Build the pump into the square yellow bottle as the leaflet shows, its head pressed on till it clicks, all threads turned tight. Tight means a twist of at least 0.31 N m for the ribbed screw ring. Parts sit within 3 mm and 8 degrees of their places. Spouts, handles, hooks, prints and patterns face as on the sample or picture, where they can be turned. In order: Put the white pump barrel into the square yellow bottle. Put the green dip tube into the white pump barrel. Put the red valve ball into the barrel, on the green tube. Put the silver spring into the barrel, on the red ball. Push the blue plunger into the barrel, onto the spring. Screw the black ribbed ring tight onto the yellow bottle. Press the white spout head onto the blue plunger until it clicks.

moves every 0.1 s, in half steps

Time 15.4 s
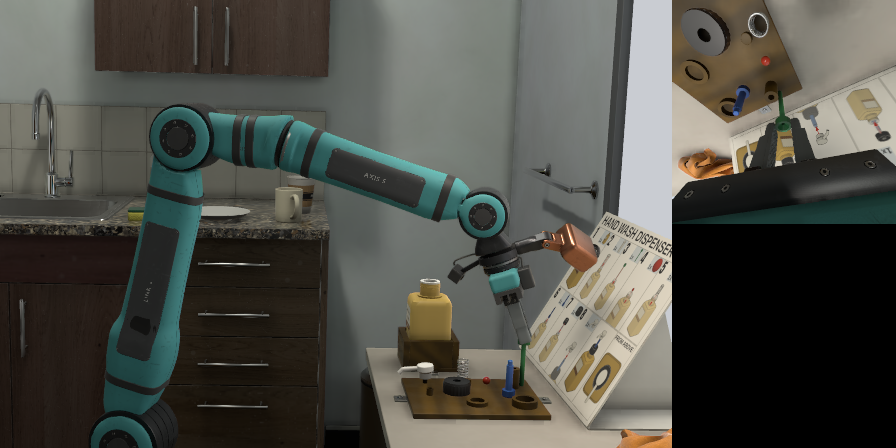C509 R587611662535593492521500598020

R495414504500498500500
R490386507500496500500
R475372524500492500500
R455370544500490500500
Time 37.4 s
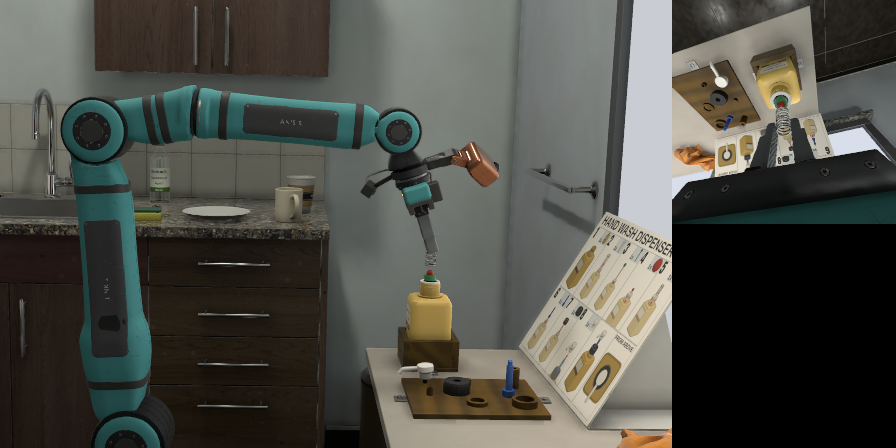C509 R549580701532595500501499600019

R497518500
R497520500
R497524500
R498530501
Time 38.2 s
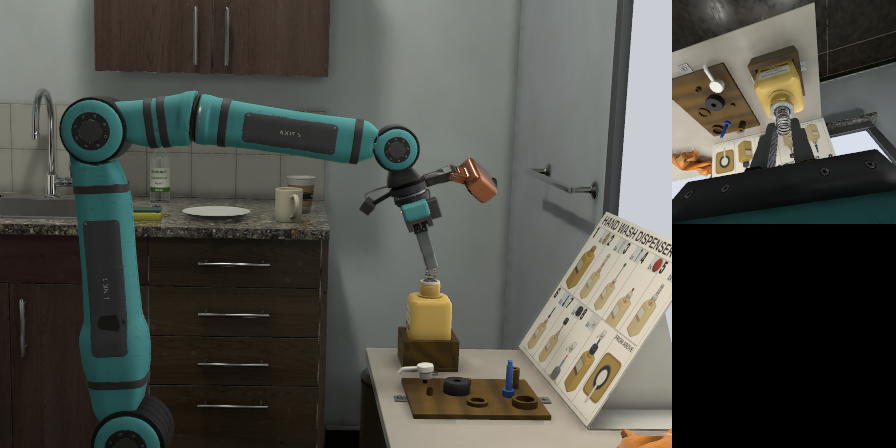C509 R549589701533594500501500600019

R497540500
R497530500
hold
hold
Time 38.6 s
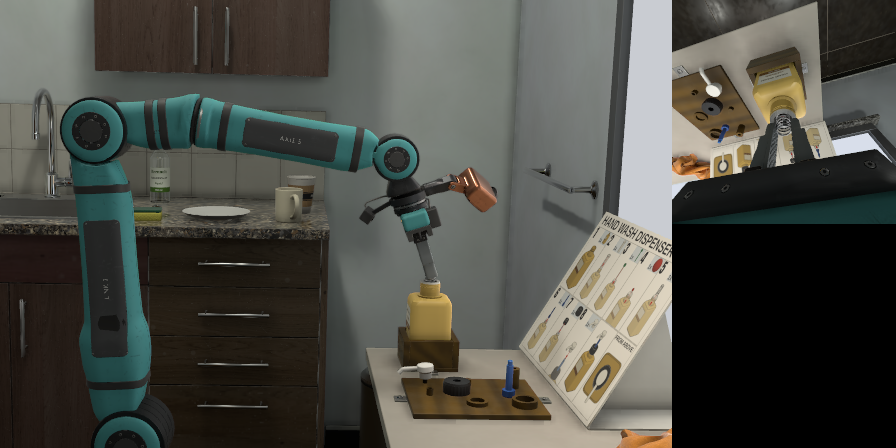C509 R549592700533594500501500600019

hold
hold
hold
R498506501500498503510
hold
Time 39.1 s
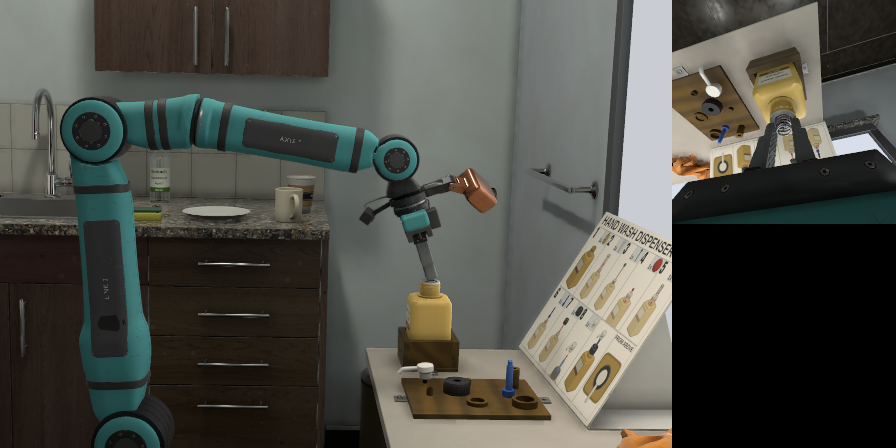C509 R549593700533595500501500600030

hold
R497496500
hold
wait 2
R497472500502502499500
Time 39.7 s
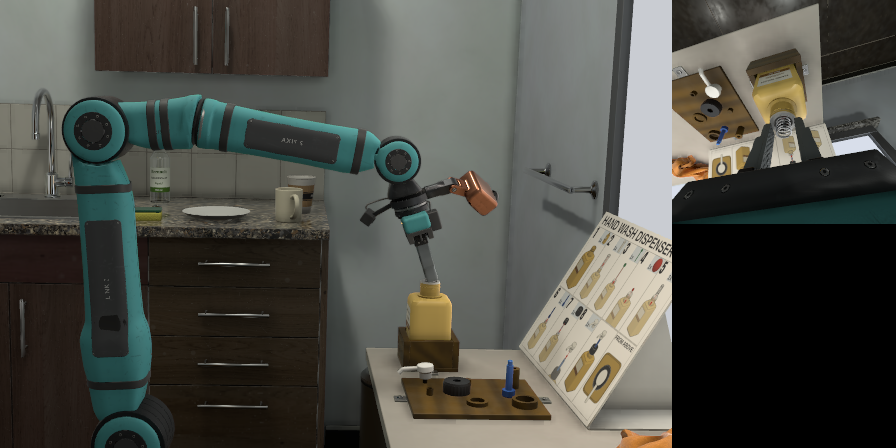C509 R549594700532595500500500600029

R501450492
R517446460502508499500
R534464422499512498500
R552498390499518498500
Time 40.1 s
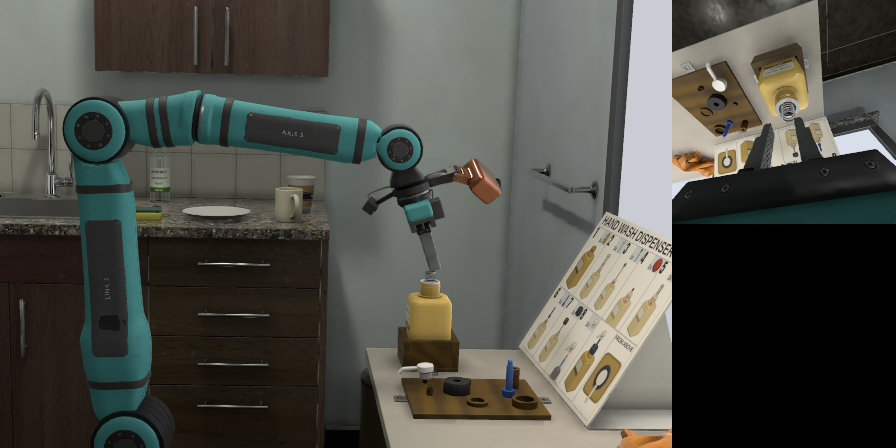C509 R551587696532595500503499600029

R559526373498520497500
R560544367499524496500
R559556365499524496500
R560564367498526497500
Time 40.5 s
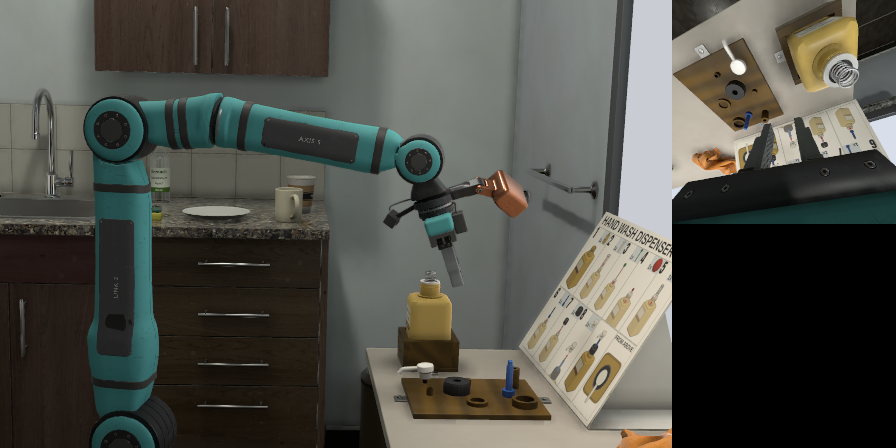C509 R560592677533594496514499599029

R560568370498526497500
R557568379498522497500
R552566390498520497500
R544560412498514497500
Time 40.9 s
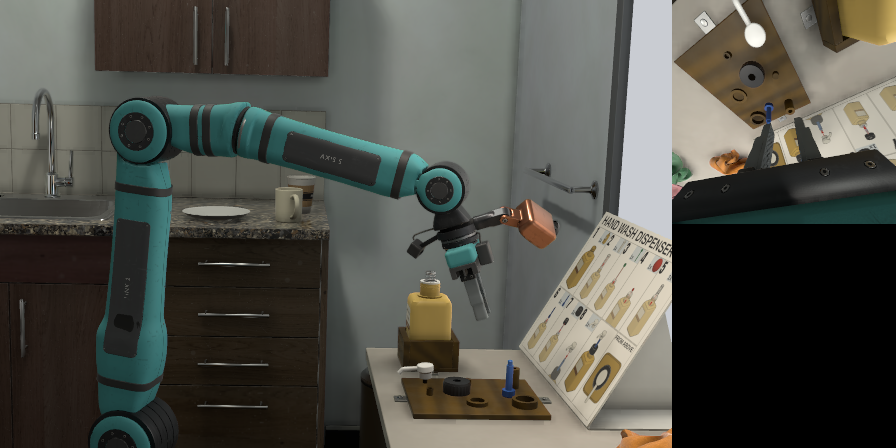C509 R569602659534594492526499597029

R535552433
R523538458
R514526475
R506514488499502498500
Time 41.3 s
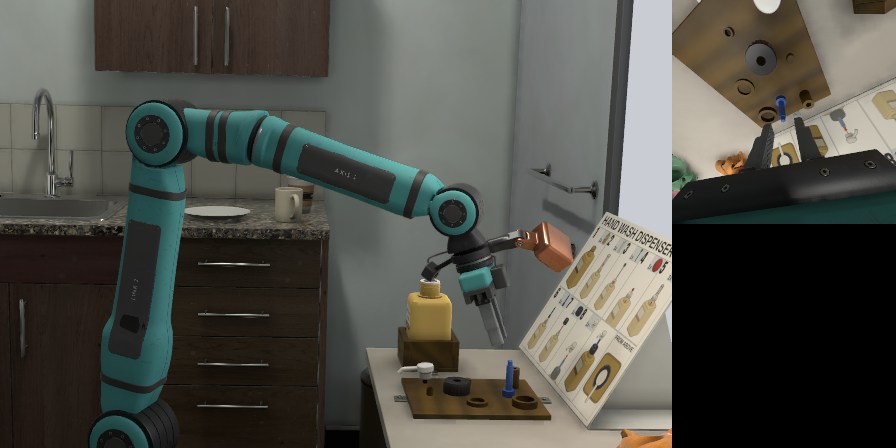C509 R573610650534594490529499596029

hold
hold
hold
hold
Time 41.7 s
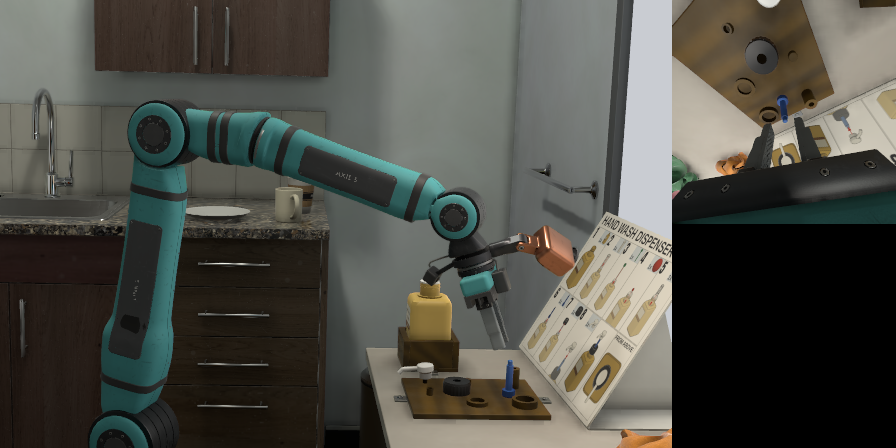C509 R574611649534593490530500595029

R507520500
R516542498
R524560495
R522564493
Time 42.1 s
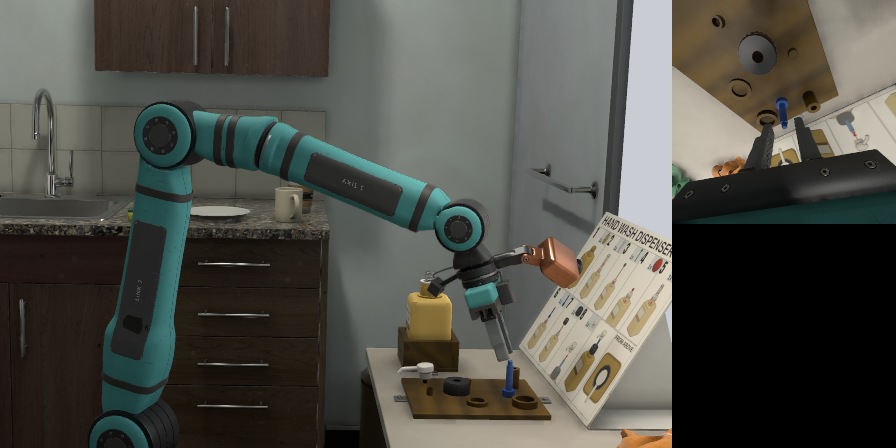C509 R577617649534593490530500595029

R516550495
R510536497
hold
hold
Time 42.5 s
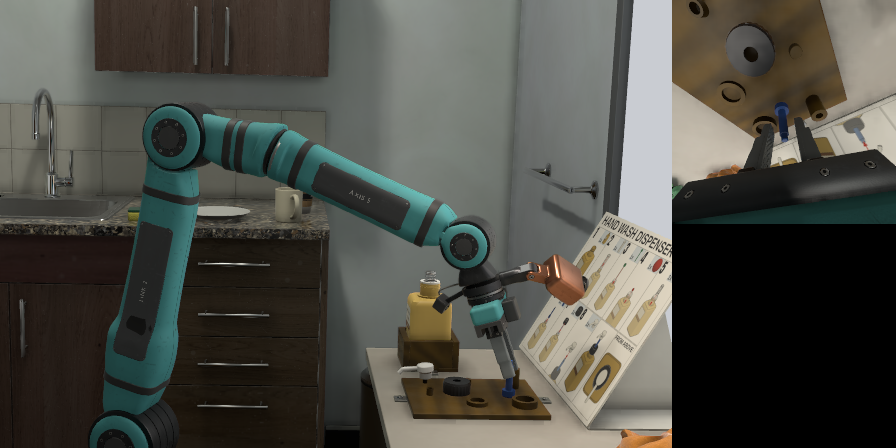C509 R579623648534593490530500595029

hold
hold
R498498501500500500471
hold
hold
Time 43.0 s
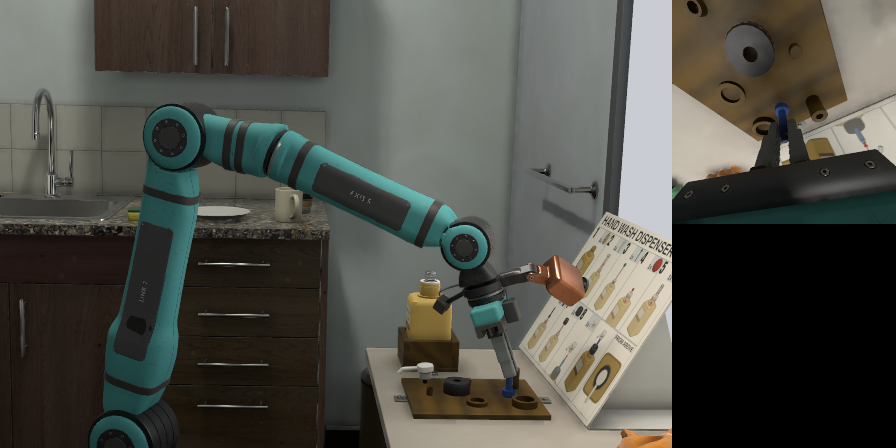C509 R579623648534593490530500595010

hold
R497496500
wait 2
R495476506500498500500
R491454514
R478426537500494500500
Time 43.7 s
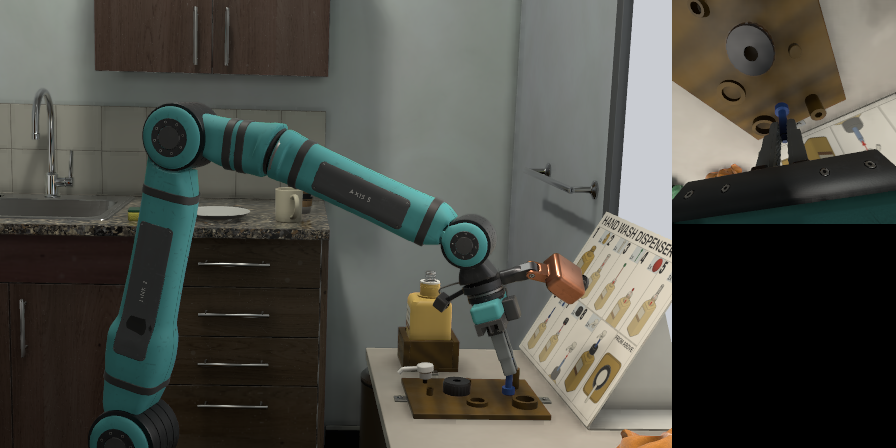C509 R578621649534593490529500596010

R463408561500490500500
R451398582500484500500
R444394595500482500500
R440396603500480500500
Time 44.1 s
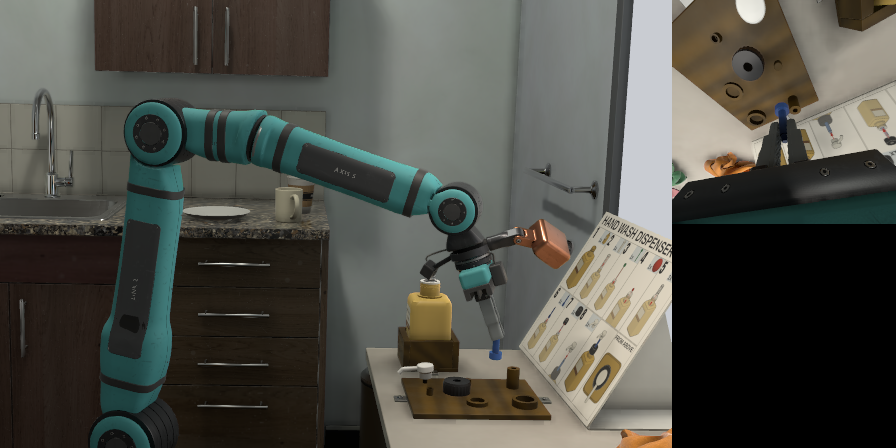C509 R573607659535593492523500597010

R438398607500480500500
R435400609500480500500
R435402609501480502500
R433404611503480500500
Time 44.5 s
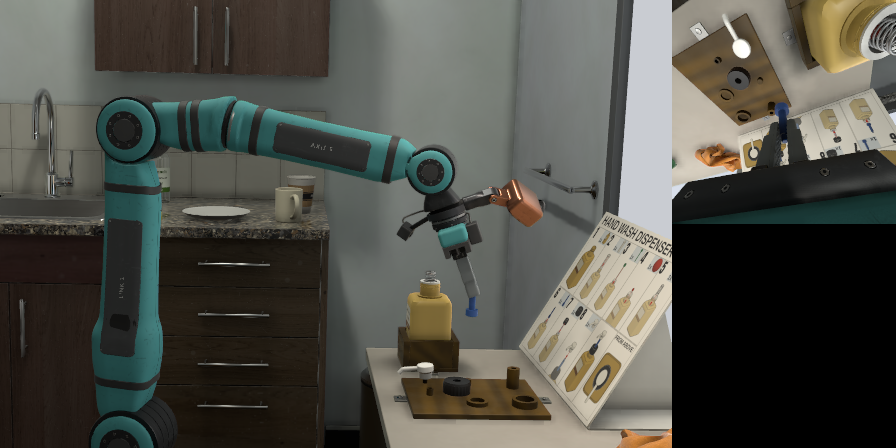C509 R564593675535593495513501599010

R433408611503480500500
R435416607503482500500
R439428601500484500500
R448448587
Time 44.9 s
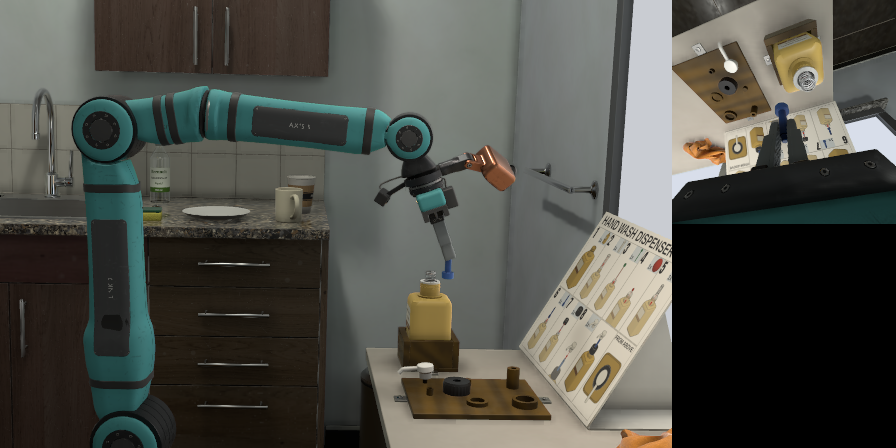C509 R555580691535593499504500600010

R456470571500492500500
R469490548
R482502529
R491506514
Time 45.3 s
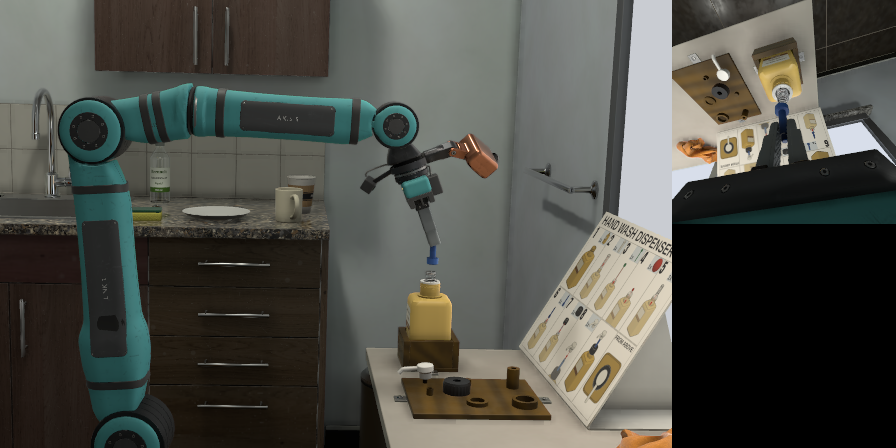C509 R549577700535594500500500600010

hold
hold
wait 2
R497500500
R497502500
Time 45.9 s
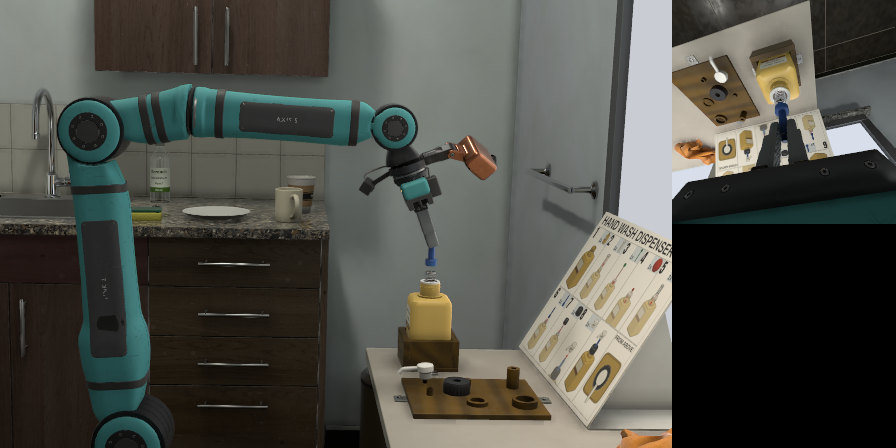C509 R549578701535594500500500600010

R497506500
R497510500
R497516500
R497518500
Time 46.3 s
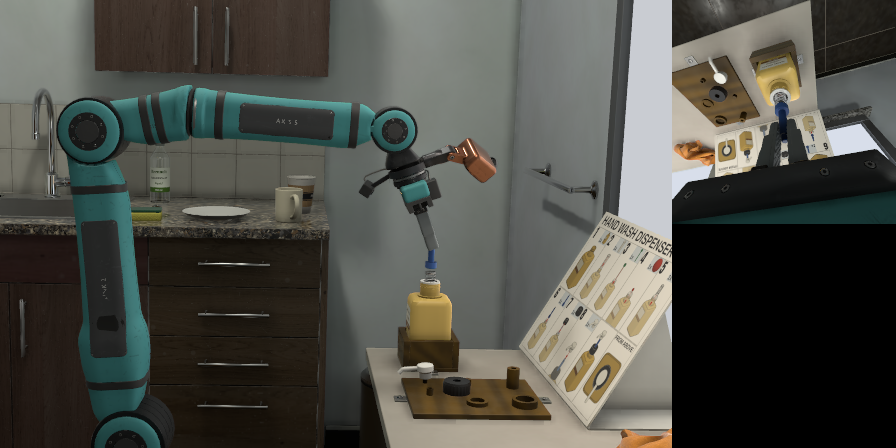C509 R549579701535594500500500600010

R497522500
R497526500
R497536500
R500550500
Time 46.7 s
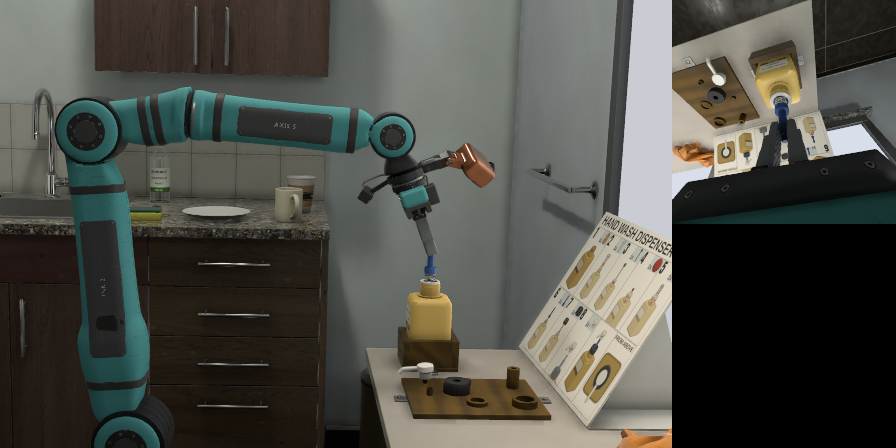C509 R549582701536593500500500600010

R500556500
R500560500
R497554500501500502500
R497548500
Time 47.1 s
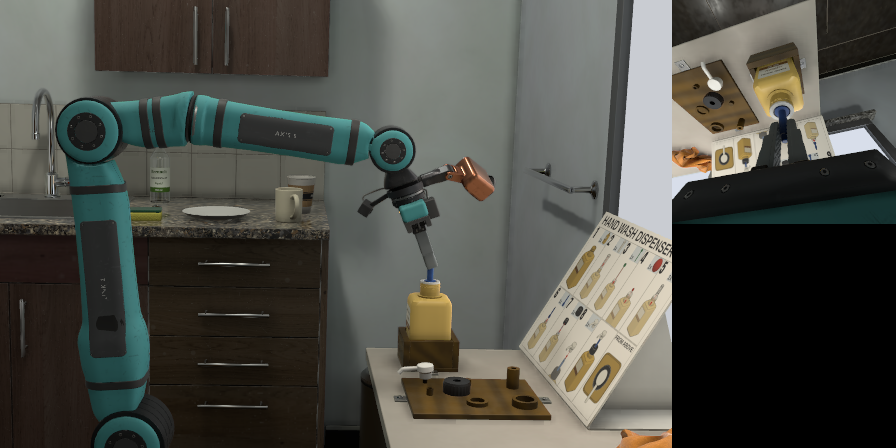C509 R549589701536593500500500600010

R497528500
R498512501
R500510500
hold
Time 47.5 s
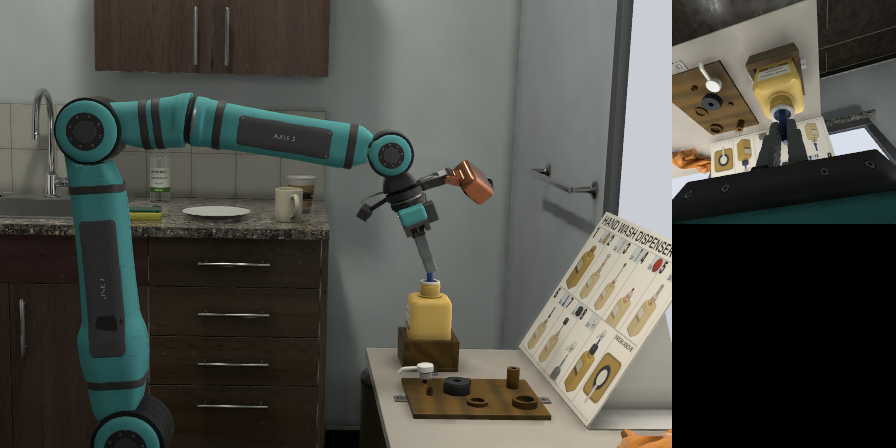C509 R549590701537593500500500600010

hold
hold
R498508501501500502540
R498508501501500502540
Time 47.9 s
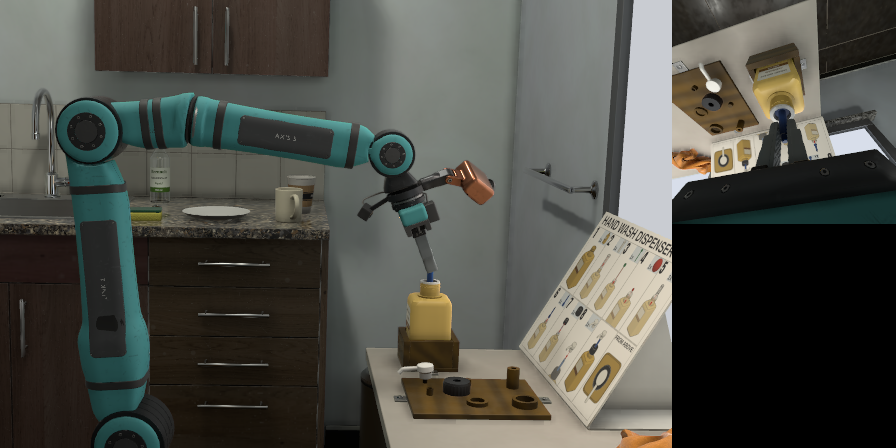C509 R549590701536593500500500600016

R498506501501500502540
R497498500500500500527
hold
hold
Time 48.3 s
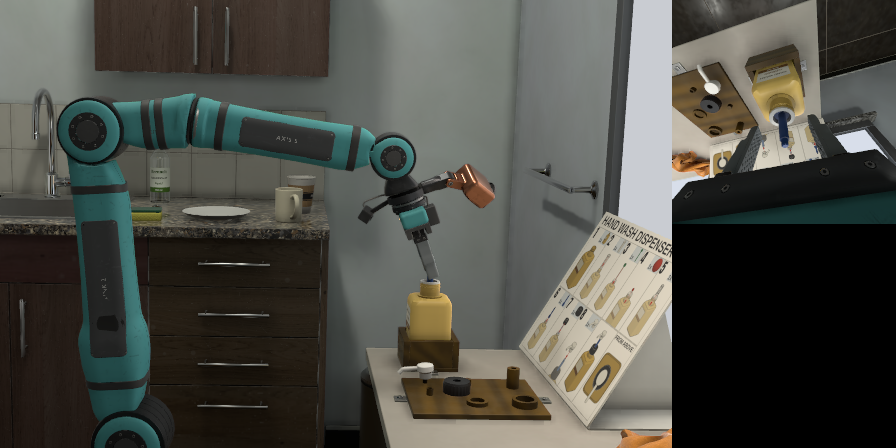C509 R549591701536593501500499600064

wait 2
R497472500
R497446500
R498410491500492503500
R502396479499484506500
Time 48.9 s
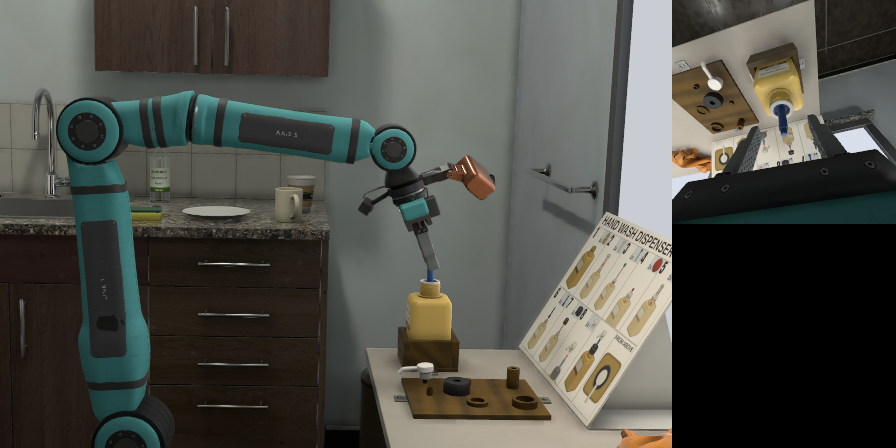C509 R549585700535594501500499600064

R506424448498470511500
R513472420498462514500
R515520404498454517500
R515550401496452518500
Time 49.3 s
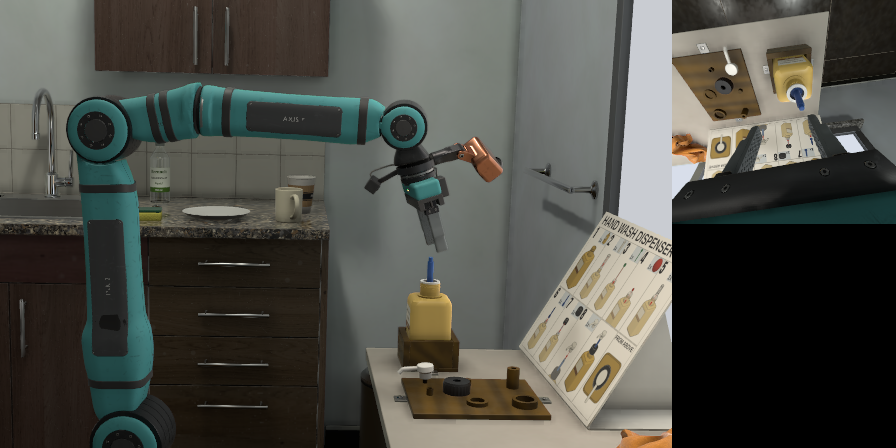C509 R550578691529596505483500599064

R512564406494452519500
R510570410493452518500
R509572416493452518500
R509574418492450516500
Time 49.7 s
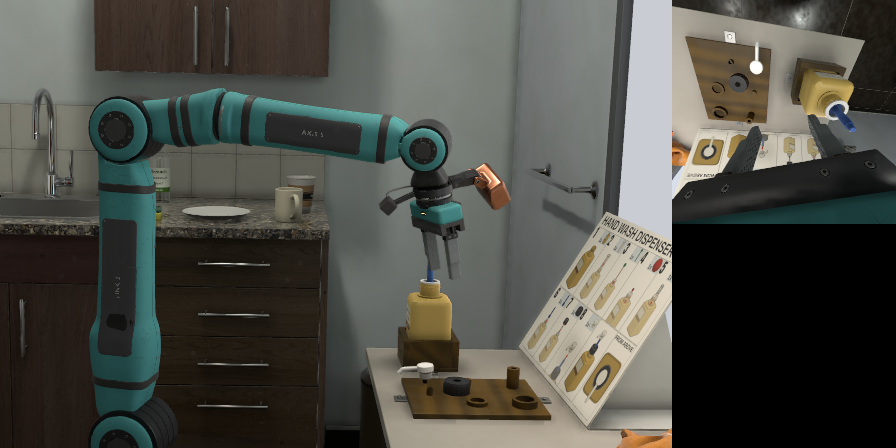C509 R553588677518598508459500591064

R510576420489450516500
R510580420489450516500
R510586420488452514500
R510592420488452514500
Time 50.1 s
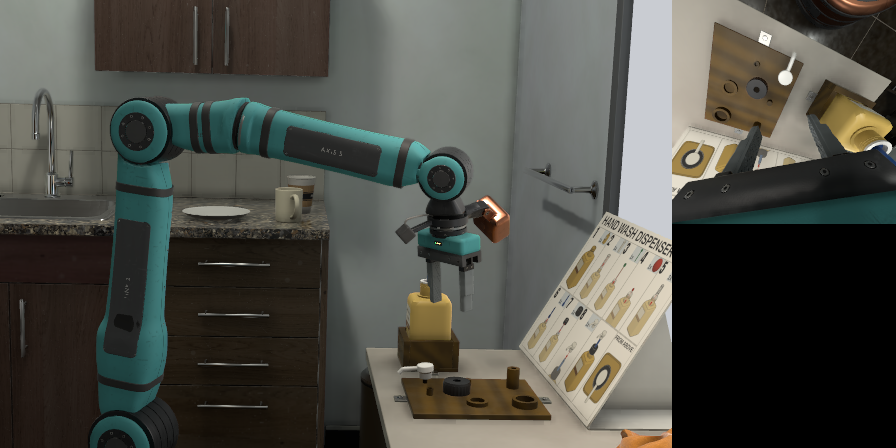C509 R554600665508599507436500577064

R509598426487456512500
R507598432487460510500
R505590451490470507500
R502574466494480505500
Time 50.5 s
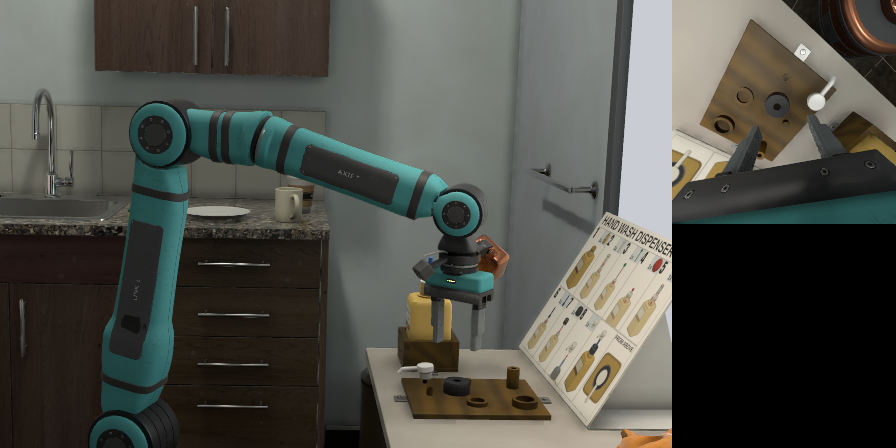C509 R556615655501600502421500562064

R501554482
R498534491
R498518497498498501500
R497508500
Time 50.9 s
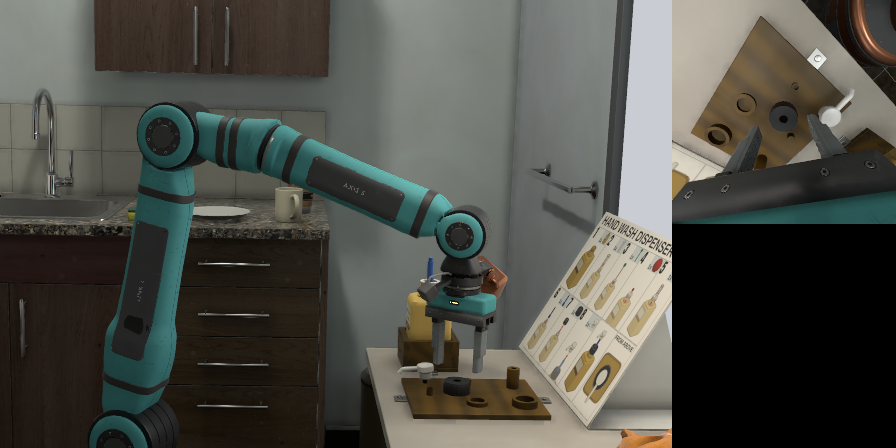C509 R556622652500600500419500558064

hold
hold
hold
R498516501
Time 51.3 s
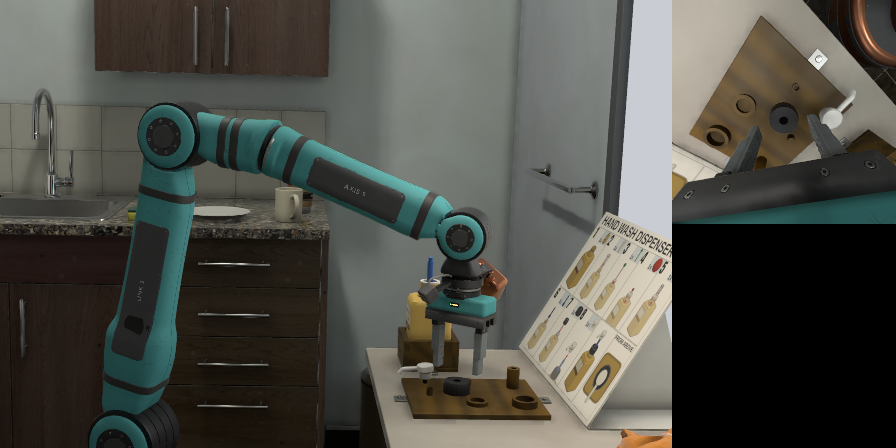C509 R556623652499600500418499558064

R498534501
R498546501
R498546501
R497534500
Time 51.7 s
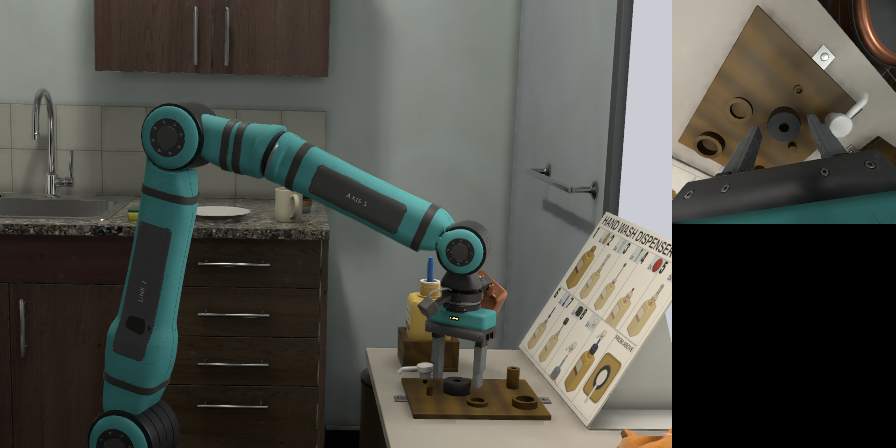C509 R556629652499600500418499558064

R496524501
hold
R498504501
R498500501
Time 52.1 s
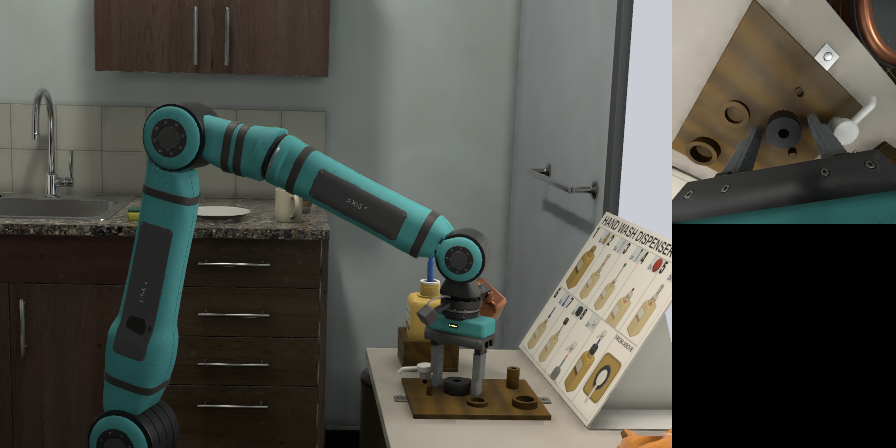C509 R556632652499600500418499558064

hold
hold
R498498501499500498470
hold
hold
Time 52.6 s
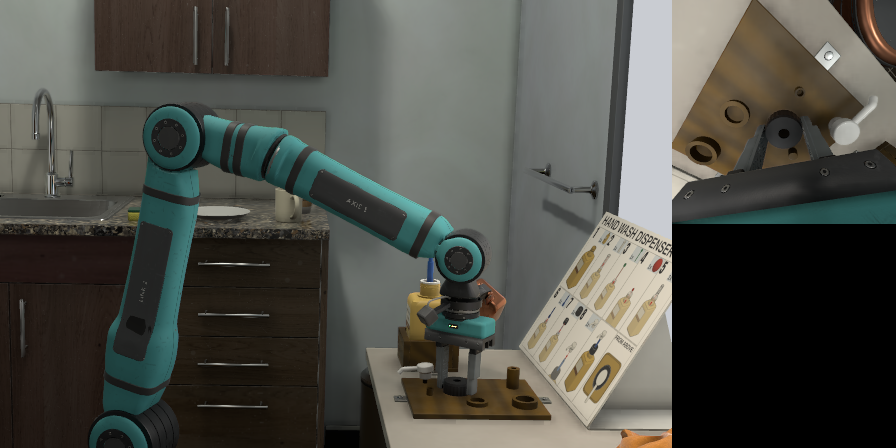C509 R556632652500600500418500558045

hold
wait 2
R496474501500492500500
R497450502500484500500
R496414508500472500500
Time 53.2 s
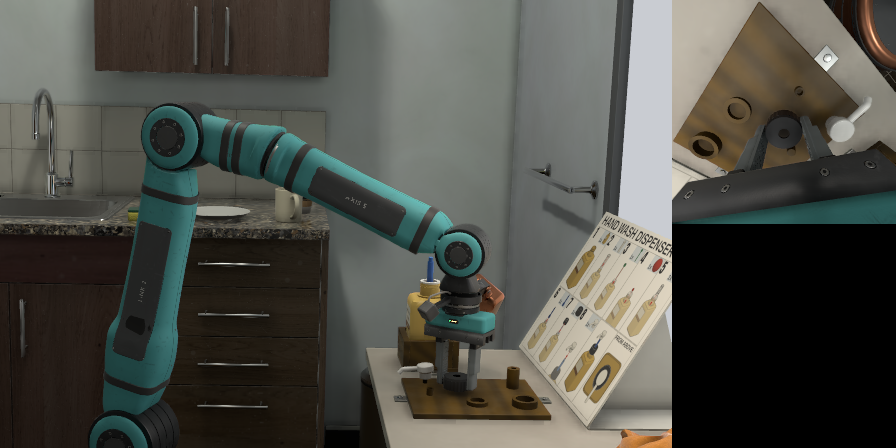C509 R556629652500600500416500554045

R496392515500462500500
R494382525500454500500
R491384534500448500500
R489392546500446500500
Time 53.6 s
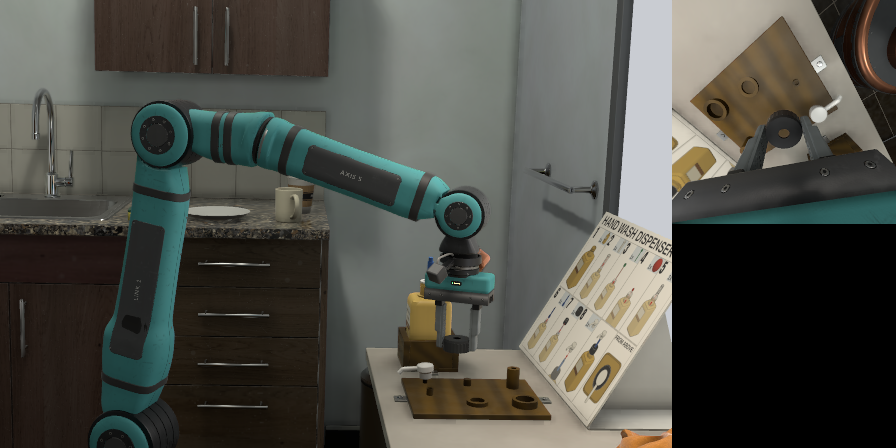C509 R556612656500600500406500533045

R488400554501446502500
R487408560501446502500
R485414564501446502500
R485420569500446500500
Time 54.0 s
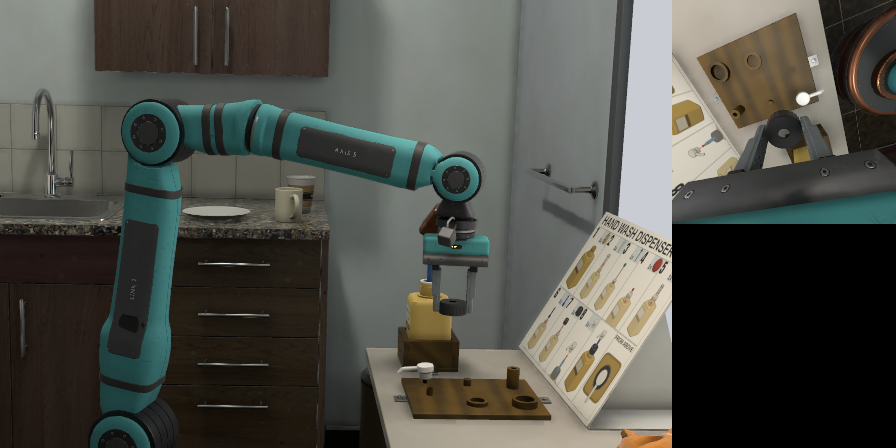C509 R554598665500600500400500505045

R484426575500446500500
R483432580500446500500
R482434586502446499500
R480434593502444499500
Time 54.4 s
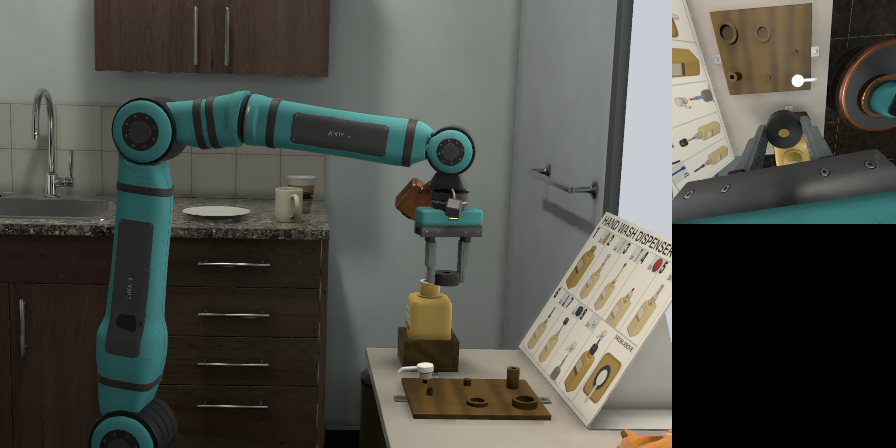C509 R552588676500600500403500477045

R479436598500446500500
R478438604500448500500
R478444607500452500500
R481460597501462502500
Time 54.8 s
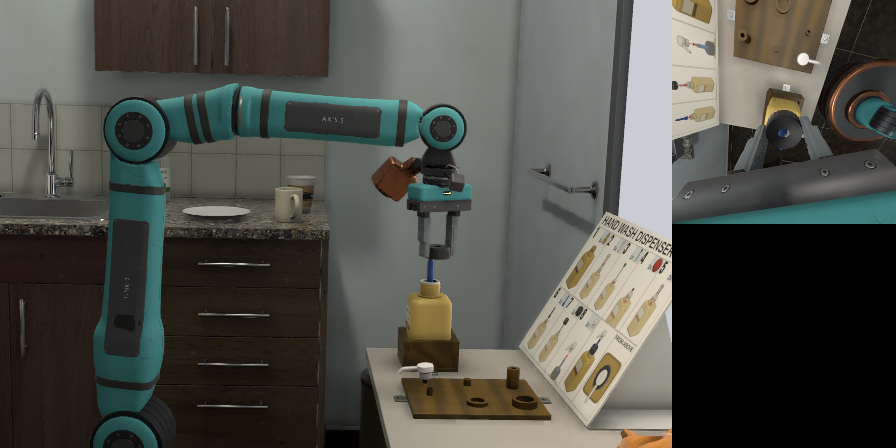C509 R549580692500600499412500452045

R484480582501474502500
R489496556
R493506533
R494508515502496499500
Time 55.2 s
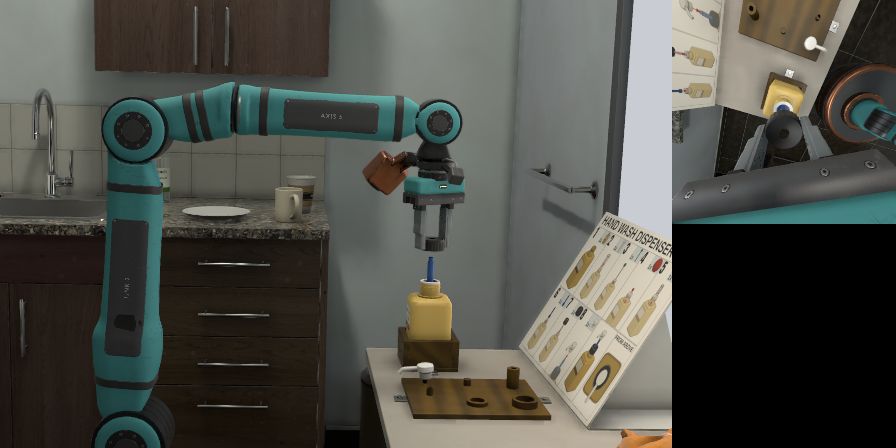C509 R548579700500600500417499445045

hold
hold
hold
hold
R498506501500498500500
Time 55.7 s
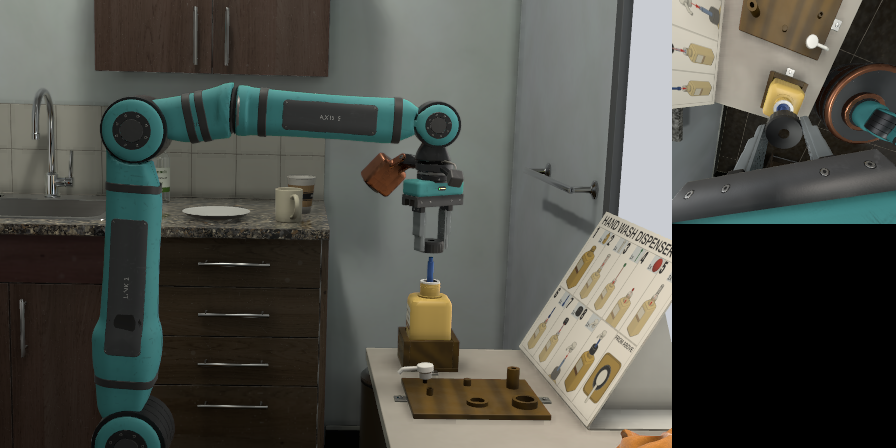C509 R548580701500600500417500444045

R498514501500494500500
R498526501500488500500
R497534500500482500500
R497536500500474500500
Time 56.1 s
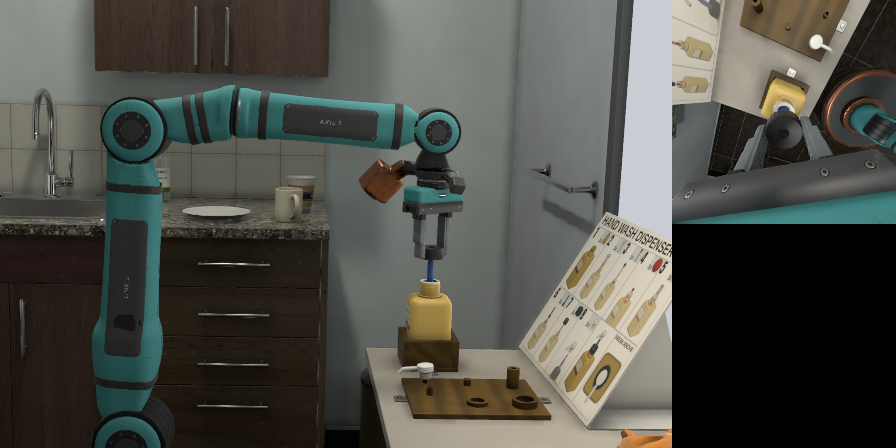C509 R548584701500600500421500439045

R497532500500468500500
R497530500500462500500
R498528501500460500500
R498532501500456500500
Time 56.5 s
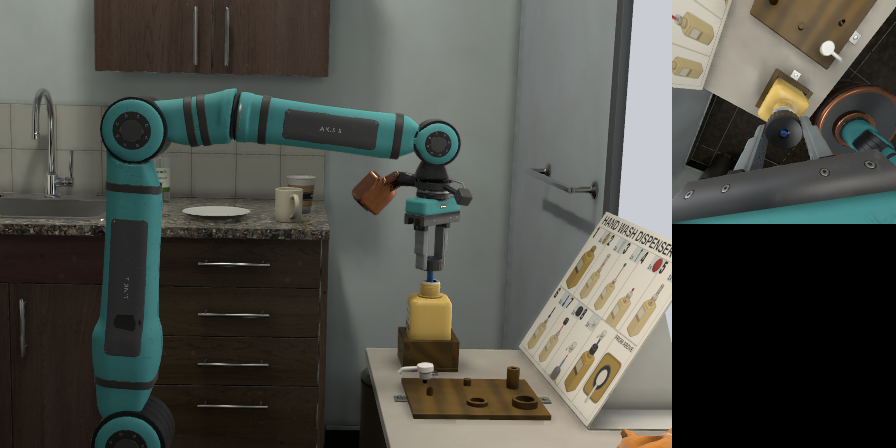C509 R548589701500600500434500425045

R498536501500456500500
R500532500500454500500
R500526500500454500500
R498520501500454500500
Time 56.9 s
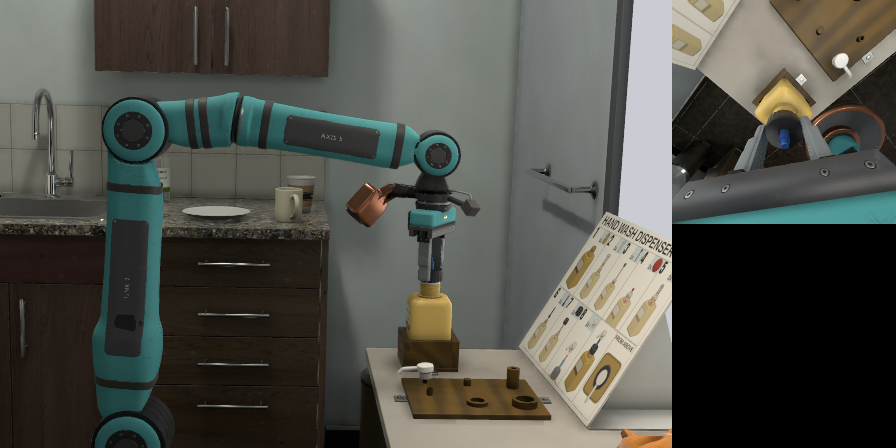C509 R548594701500600500453500411045

R498516501500454500500
R498516501500456500500
R497516500499460498500
R497512500
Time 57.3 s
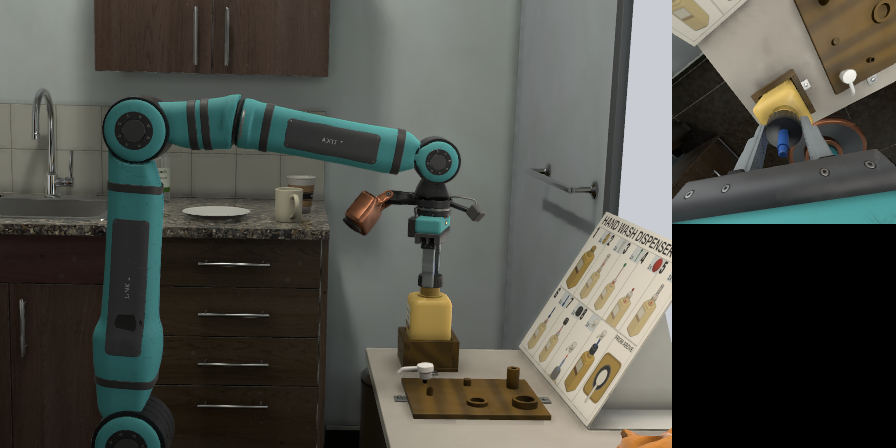C509 R548596701500600500475500403045

R496506501500484500500
hold
hold
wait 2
R497504502500544500500
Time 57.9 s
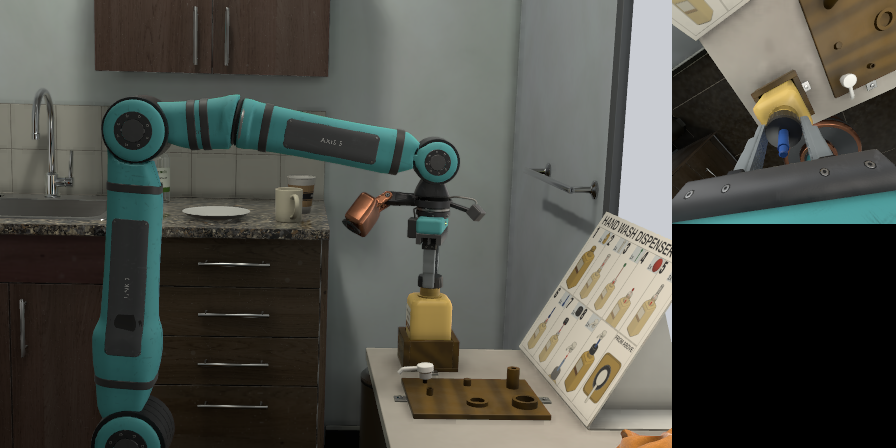C509 R548596701500600500478500402045

R497504502500592500500
R497504502500634500500
R498504501500654500500
R498504501500660500500
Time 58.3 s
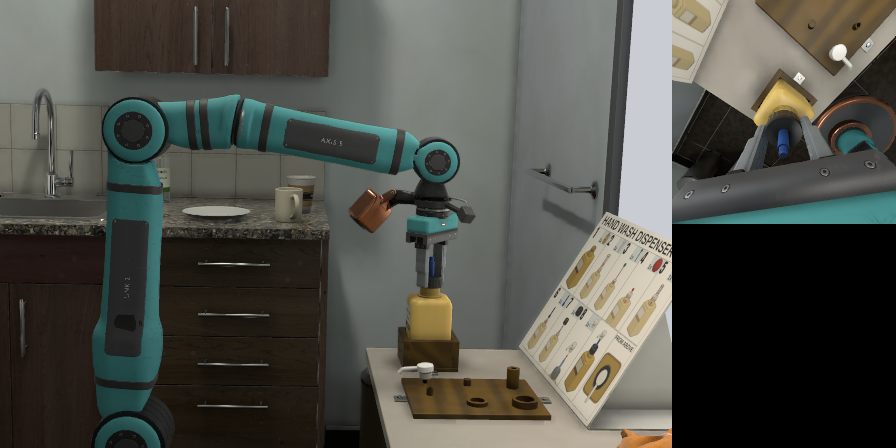C509 R548596701500600499432500427045

R498504501500662500500
R498504501500664500500
R498504501500664500500
R498504501500664500500
